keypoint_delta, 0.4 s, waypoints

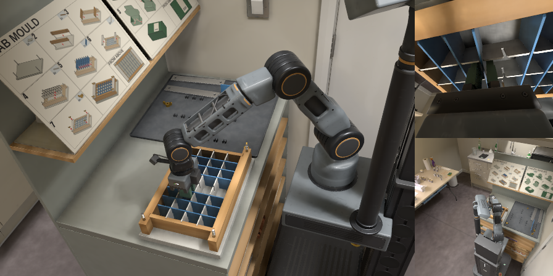R -154 896 766, 0 100 0, 33 0 94, 13. Base. Camera 968, -7 67 74, 99 10 0

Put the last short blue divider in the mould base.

R519457556497499494501499507
